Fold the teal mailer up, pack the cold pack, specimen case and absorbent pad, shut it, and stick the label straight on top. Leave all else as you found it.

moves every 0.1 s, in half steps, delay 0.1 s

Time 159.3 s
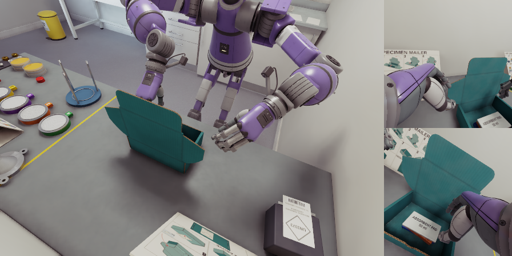C548 R473606362512599489458495409052t516514625i521580626m504581626r487581622e442543459 L526592321435575515542519589031t515477625i521430625m503430625r487429622e615575389

R411452541480496475500t500503500i500497500m500496500e439514597 L470506451
R407456532480498475500t500503500m500498500r500496500e453516587
R404464518480498475500m500499500r500498500
R406470504481496477500t500504500i500495500m500495500r500496500 L502502499
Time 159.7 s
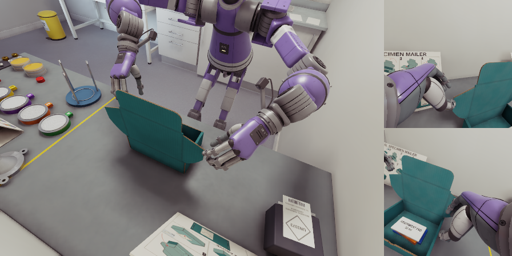C548 R455596369529592476459489409046t515517625i521578625m504578625r487577622e432547478 L521593313435575514542519589031t515477625i521430625m503430625r487429622e606575386

R413482478481496477500
R428492454481496477500t500504500i500495500m500495500r500495500
R446502426478498476500t500501500i500499500m499500500
R459510417479498478500t500505499i500497500m500499500
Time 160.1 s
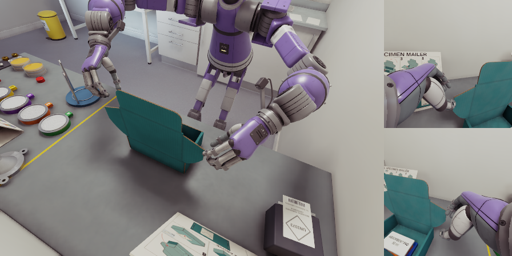C548 R439592363545582465459484410037t515521625i521572625m504573625r487572622e432557475 L521593313435575514542520589031t515477625i521430625m503430625r487429622e606575387

R479512442486498486500t500502500i500498500m500498500
R493506475t500502500m500499500
Rt500507499i500495499m500497499
Rt499500500i500500499m500499500
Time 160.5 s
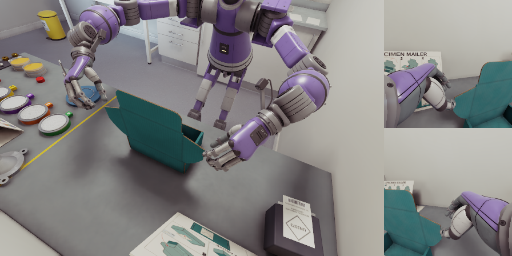C548 R435593353552575459459480411032t516524624i521570625m504572625r488571622e436563467 L521593313435575514542520589031t515477625i521430625m503430625r487429622e606575387

R504502499t499500500i500499500m500498500r500498500 L498502501t500498500i500502500m501502500r500502500
R512514493t499500500m500501500 L487514505t500494499m501501500
R526524489500502500500t501506499i500496500m500499500r500497500 L474524511t500497500m500502500
R533532486t500502500i500498500m500496500 L467532514t500497500r500502500
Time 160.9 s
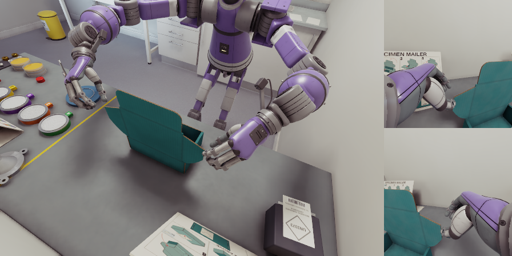C548 R437595352552575459459480411029t515526624i521568625m504571625r488569622e436564467 L520594313435575514542520589027t515473624i521432625m504431625r487431621e606576387

R531530487t500502500m500498500 L468528512t501494498i500504499m500502499r500502500
R521520492t500499501e503496490 L479520508t500499500i500501500m500501500
Rm500500501e501492496 L492508503t500495499i500503500m500502500
Rt501506499i500496500m500498500 Lt500502501i500499501m500499501
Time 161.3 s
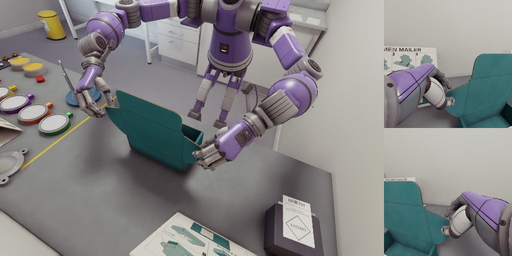C548 R442600350552575458458480412024t515528624i521567625m504568625r488567622e437564465 L514599315435575514542520589021t515470624i521434625m504433625r487433621e604578387

R500500500t500502500i500497500m500496500r500497500 Lt500496499i500503499m500501500r500505500
Rt500504500i500496500m500495500r500495500 Lt500499501i500504500m500504500
Ri500496500m500495500r500495500 Lt500498501i500504500m500505500r500505500
Rt500503500i500496500m500495500r500495500 L500500500t500499501i500503501m500505500r500505500
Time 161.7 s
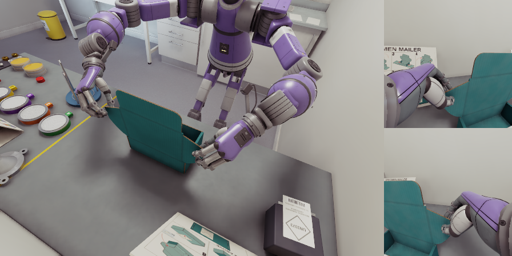C548 R442599350552575458458480412016t515532624i521563625m504564625r488564622e437564465 L514599315435575514542520589016t515468624i521437625m504436625r487437621e604578387

Rt500504500i500496500m500495500r500495500 Lt500496500i500504500m500505500r500505500
Ri500496500m500495500r500495500 Lt500495500i500505500m500505500r500505500
Rt500504500i500495500m500495500r500495500 Lt500495500i500506500m500505500r500505500
Rt500504500i500495500m500495500r500495500 Lt500495500i500505500m500505500r500505500
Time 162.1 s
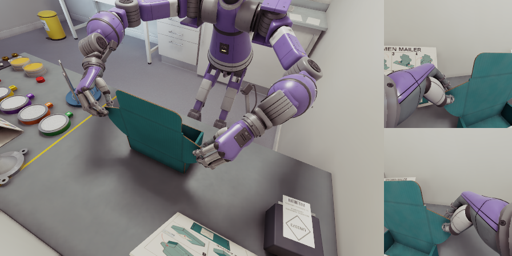C548 R442599350552575458458480412007t515536624i521557625m504558625r488558622e437564465 L515599315435575514542520589007t515464625i521442626m504442625r487443622e604578387

Rt500504500i500495500m500495500r500495500 Lt500501500i500506500m500505500r500505500
Rt500501500i500496500m500497500r500495500 Li500505500m500505500
Rt500505498i500497498m500500499r500496500 Lt500494498i500503498m500500499r500503500
Rt501511496i499495497m500499498 Lt501487496i499504498m500500499
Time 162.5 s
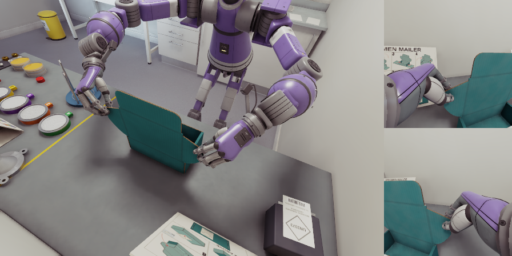C548 R442599350552575458458480412001t515537625i521554626m504553626r487551622e437564465 L515599315435575514542520589002t515464625i521447626m504448625r487449622e604578387

Rt501515494i499494496m500498498 Lt502481494i499505497m500501499
Rt501512495i499493497 Lt501485495i499508497m500502499r500501500
R501500502500502500500i500491497m500497499r500499500 L501498502500498500500i499510496m500504498
R503500509500512500500t501511496 L505500509501490502500r500501500
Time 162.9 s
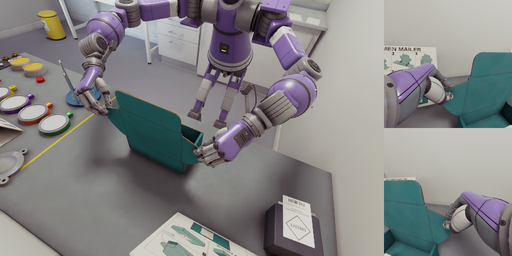C548 R442599350552575458458480412000t515540623i520554625m504553624r487550622e437564465 L514599315435575514542520589000t515459624i521445626m504446625r487451622e604578387

R508500516499520498500 L508500516501480504500
R509500518499520496500i499492497 L509500520501480504500m501504498
R508500516499518496500 L508500516501484504500e532492505
R505502515499516496500e500450511 L505500513501486504500
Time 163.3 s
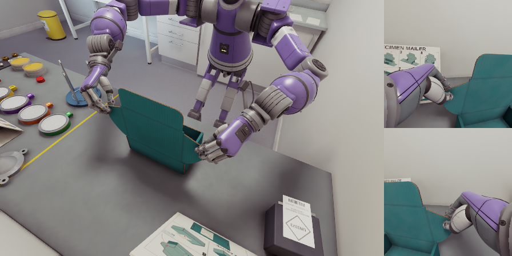C548 R443599352548574453449480417000t515540623i521553625m504553625r487549622e435557469 L516599318433574507532520593000t515459624i520446626m504446625r487451622e610578388

R515506518501514496500e493488515 L505502515501482504500e516498503
R518508521500520494500e483536530 L504504524503478503500e524506508
R520504520498526494500 L504502528504476505500t502488496r501502499e522510509
R522504520498532494500m501496498 L498506537504472505500
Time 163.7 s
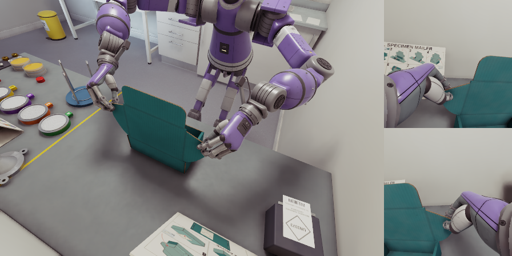C548 R446600356543572445437481425000t515540623i521553625m504554625r487549622e432557474 L517600321431572498517519597000t514459624i520447625m504445625r487450622e617578390

R528504519497534492500 L493504541505466507500
R537506519495538491500 L486506543503462509500
R544504516495538491500 L480506544503462509500
R548506508495538493500 L475506543503462509500
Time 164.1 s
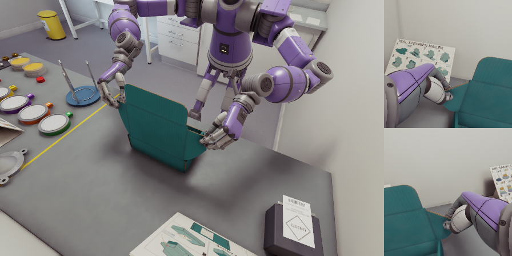C548 R450600360530569434419482444000t515541623i521554625m504553624r487549622e431565476 L517600328430569482492518598000t515459624i520445626m504447624r488453621e617585392

R546508504497538492500 L474506539505464507500
R545508501497538492500 L472508536505464507500e447526496
R544510499497536492500 L472510534505464507500e440524494
R542514498497532492500e533514443 L471514532505468507500m500501500e439524497
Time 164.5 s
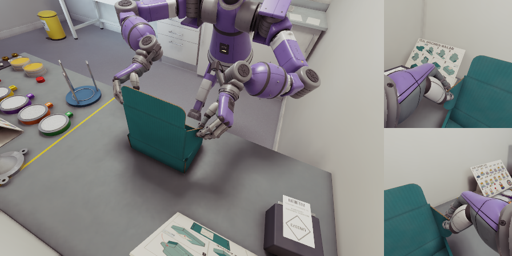C548 R457600362517566427407485465000t516540623i521556626m504551624r487549622e434568470 L514600334433566467468515594000t517460624i520444626m504449624r488453621e610589392

R540516500500530494500 L472516534504470505500
R538522505501522496500m499500500 L478522533503480503500
R533528509 L483530534t498487495
R527536516t497511496 L493538532
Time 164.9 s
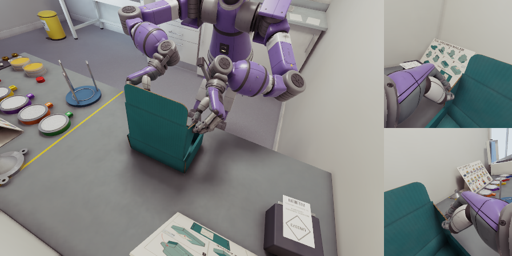C548 R464603362502563422402488487000t518539624i521557626m504550623r487549622e441572460 L511602340439563452447512584000t518460625i520442627m504448624r488453621e599595392

R522544520 L496544531
R518550521 L501550527t497487495m500501499
R513552519 L503552525e515516512
R509550518 L505552519
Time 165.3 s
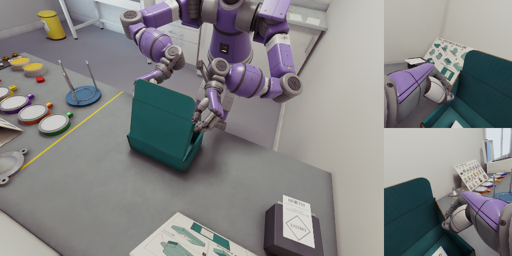C548 R467609367502563422401488488001t517539624i521559626m504550623r487549622e441577461 L512609346439563452447512584001t517461624i520441627m504448624r488453621e601599395

R504546516t497510497i500488496m501500500e498532518 L507546514
R502534510t499505499i500495499e499530515 L503534508
Rt501500500i500501500m499500500 L499520503
Rt501500500i499502500m499501500r500501500
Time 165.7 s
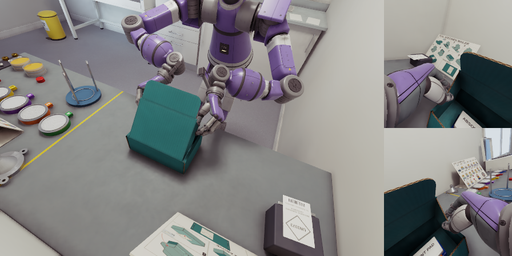C548 R468615370502563422402488487002t517538625i522558626m504550623r487549622e441581464 L514615348439563452447512584001t515461624i520441627m504448624r488453621e604601396

Rt500499500i499502500m499502500r500502500
Rt500498499i500502499m500503500r500503500 L494508502
Rt500496499i500503499m500505500r500505500
Rt499490500i500507499m500512501r500511500
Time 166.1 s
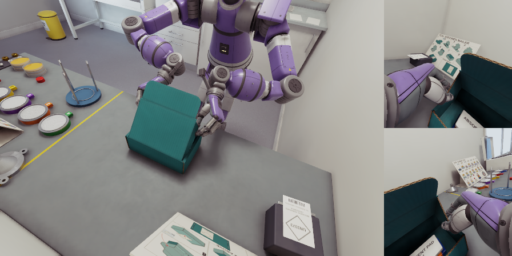C548 R468616370503564423402488487007t518536624i521563626m503553623r487551622e441581464 L514615348438563453448512584001t515461624i520442627m504448624r488453621e604601396

Rt498489501i500509499m500515502r500515500
Ri500508499r500511500
Ri501505499m501506501r500509500
Ri501501499
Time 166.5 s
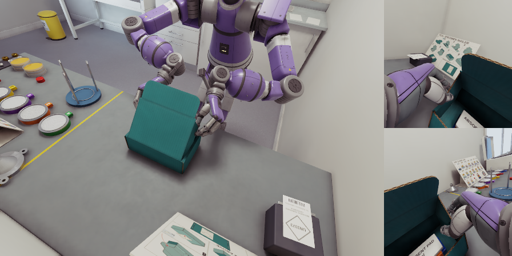C548 R468617370503564423402489486029t516526625i520572625m503567625r487565622e441581464 L514615348438563453448512584001t515461624i520442627m504448624r488453621e604601396

Ri501499500
R501482521503498501500t499498499i501500500m500502500r500503500 L498508501t499488496i500514495m500501500
R503456550503496501500i500499501r500502500
R491432557508490505500t500496500i500501501m500504500r500503500 L500508500
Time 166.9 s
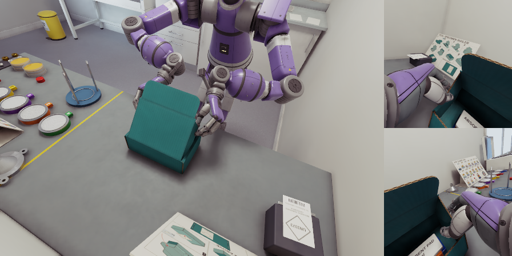C548 R468616371503565424402488486032t516524625i522574625m504569625r487570622e440581465 L514616348438563453448512584001t515461624i521442627m504448624r488453621e604601396

R474426539519480510500t500497500i499500500e462438548 L502508499
R461418523524474513500t500496500i499501500m500503500r500503500e465422549
R457416518526474512500t500499500i499500500m500501500
R467418510524474513500t500497500i500503500m500503500r500504500
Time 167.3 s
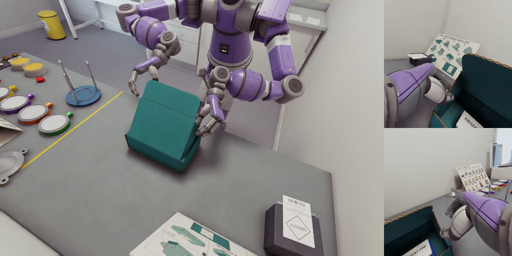C548 R464601380508573432405485473038t515520624i521574625m504573625r487573622e433570474 L514616348438563453448512585001t516461625i522443626m504449624r488453621e605601396

R480422499524472515500t500499500i500501500m500501500r500501500
R501430480524472515500t500496500i500503500m500504500r500503500
R517434466524474515500t500499500i500501500m500501500r500501500e516446462
R537446450524474513500t500496500i500504500m500504500r500504500e528446441
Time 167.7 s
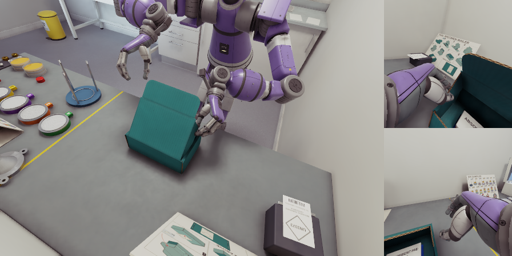C548 R461584380512585449415483450044t515517624i521577625m504577625r487577622e432556476 L514616348438563453448512585001t516461625i522443626m504449624r488453621e605601396

R547456442524474513500t500499500i500501500m500501500r500501500
R558470436524472515500t500495500i500504500m500504500r500504500 L500506500
R560486438524474515500t500499500i500501500m500501500r500501500
R565502438524474515500t500495500i500504500m500504500r500505500
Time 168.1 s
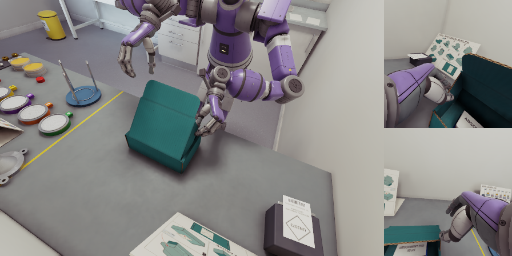C548 R471576369512594467428485432051t515514624i521580625m504580625r487580622e441548460 L514616348438563453448512585001t516461625i522443626m504449624r488453621e605601396

R569514437522474513500t500499500i500501500m500501500r500501500
R569522439522474513500t500495500i500504500m500504500r500504500e571486427
R571526438522472513500t500499500i500501500m500501500r500501500
R569526439522474513500t500495500i500505500m500505500r500505500
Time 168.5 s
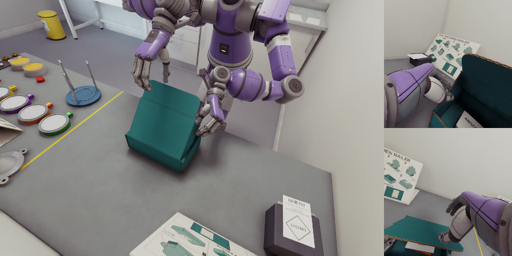C548 R485579357507599486443492418057t515511624i521583625m504583625r487584622e455545445 L514616348438563453448512585001t516461625i522443626m504449624r488453621e605600396

R569530439524474513500 Li498514495
R550520456516482509500i500503500m500503500
R525508480506490506500
hold
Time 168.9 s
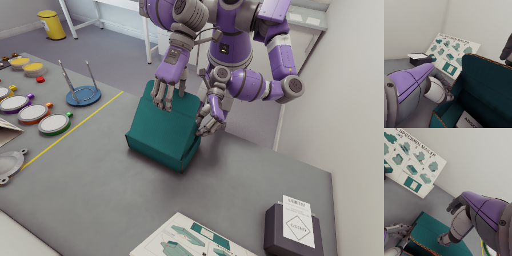C548 R497584347500600501457501410065t514507624i521587625m504587625r487587622e470546435 L514616348438563453448512585001t516461625i521443626m504449624r488453621e605600396

hold
hold
R499502498
R499504503
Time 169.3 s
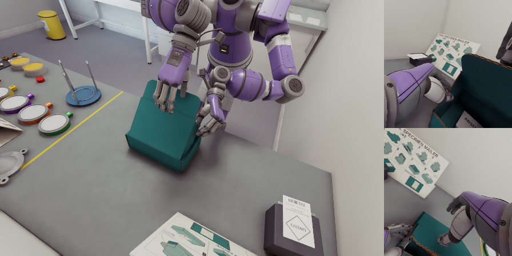C548 R496584347499600500457500410065t514507624i521587625m504587625r487588622e470546435 L514616348438563453448512585001t516461625i521443626m504449624r488453621e605600396

R498512511499502498500
R498516518500504500500 Lt499492498i500509497
R500512513 Lt500498499i500502499
Lt500501500i500499500m500499500r500499500
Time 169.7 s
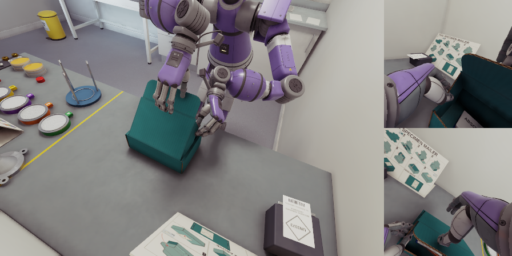C548 R496586350500600500456500410065t515507624i521587625m504587625r487588622e467547436 L514616348438563453448512585001t515462625i521443626m504449624r488453621e605600396

Lt500501500i499499500m500498500r500498500
Lt499502500i500498500m500497500r500497500
Rt501500500 Lt499502500i500498500m500497500r500497500
Lt499506499i500494499m500493500r500491500
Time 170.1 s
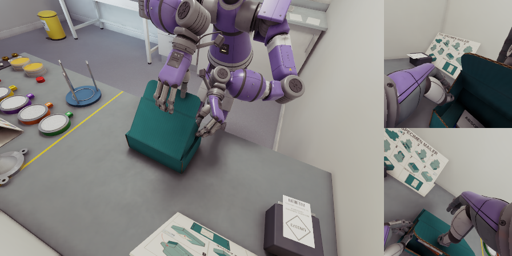C548 R496586350499600500456500410065t515507624i521587625m504587625r487588622e467547436 L514616348438564454448511585005t516463625i521441627m504447624r488451621e605600396

Lt500511500i500489499m500487501r500483501
Lt500510500i500491499m500487501r500486500
Li500495500r500489500
Lr499494500
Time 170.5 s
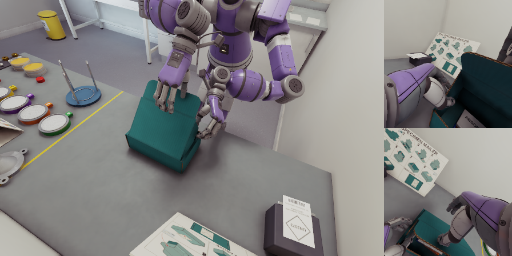C548 R496586350499600500456500410064t515507624i521587625m504587625r487588622e467547436 L514617348438564454449511585025t515473625i521431625m504434625r488436621e605600396

hold
Rt500499500 Li500501500
hold
L501502497501504502500t500502500i500499500m500498501r500498500
L502504493496516506500
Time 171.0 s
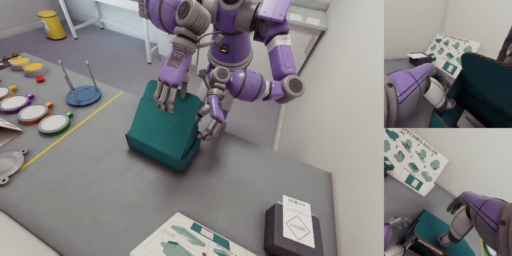C548 R496586350500600500456500410064t515507624i521587625m504587625r487588622e467547436 L514616348438564454449511585030t515476625i521431626m504431625r487430621e605600396

L504508488493526511500t500503500i500497500m500497500r500497500
L505510485492532513500
L505510483493534515500t500502500i500498500m500498500r500498500
L505510483492534513500t500502500i500498500m500498500r500498500
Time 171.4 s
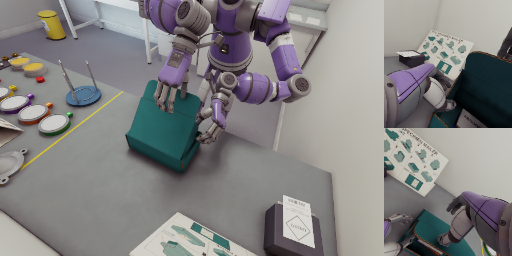C548 R496586350500600500456500410064t515507624i521587625m504587625r487588622e467547436 L514618346426557464464512593035t515478625i521428626m504428625r487427621e616599399

L505508483492532513500t500503500i500498500m500497500r500498500e544484510
L505508483490532514500i500498500r500498500e537486508
Rt500498501 L503510484493532515500t500502500i500498500m500498500r500498500
L503512486492532513500t500502500i500498500m500498500r500498500
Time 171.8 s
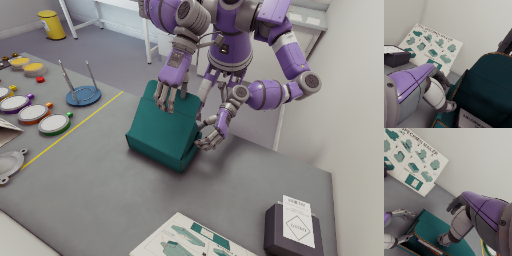C548 R496586350500600500456500410064t515507624i521587625m504587625r487588622e467547436 L514619343416549477482515597040t515481625i521426626m504425625r487425621e622597400

R502508506 L503512484494528513500t500502500
R511530526t500499500e480504509 L500518489496516508500
R519548542t500499499 L497524492
R518546538 L497516497
